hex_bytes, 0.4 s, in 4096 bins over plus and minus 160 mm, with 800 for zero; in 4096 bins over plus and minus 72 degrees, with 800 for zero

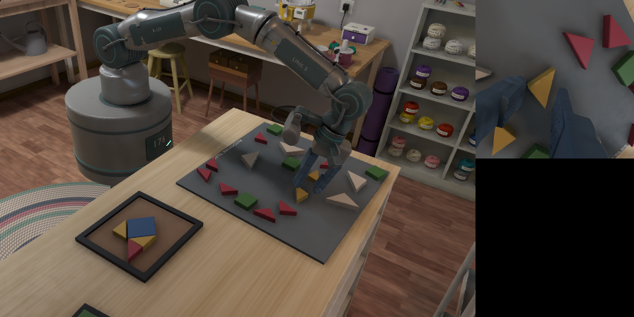R 198 617 807, -30 95 5, -94 -30 14, 34. Base. Camera 676, 4 57 82, 100 -6 0

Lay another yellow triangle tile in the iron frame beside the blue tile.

7E47D07FC80280F7C49E7800800800
